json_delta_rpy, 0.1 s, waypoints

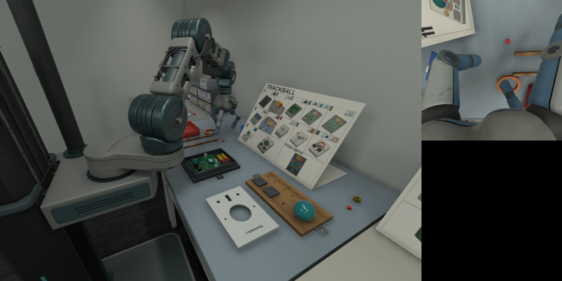R 562 203 870, 4 4 -100, -67 74 1, 58, tips 0 -39 157, 124 0 138, 0 38 158, -124 0 139. Base. Camera 122 -572 1224, 37 81 -45, 90 -43 -2

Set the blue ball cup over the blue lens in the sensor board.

{"arm": {"position": {"x": 67.6, "y": 45.1, "z": -16.7}, "rotation": {"roll": 0.1, "pitch": -0.5, "yaw": 5.0}, "index": {"index_x": 0.1, "index_y": 0.0, "index_z": -0.2}, "middle": {"middle_x": 0.0, "middle_y": 0.1, "middle_z": -0.1}, "ring": {"ring_x": -0.2, "ring_y": 0.0, "ring_z": -0.3}}, "base": {"forward": 0.7, "left": 0.0, "turn_left": 0.0}}
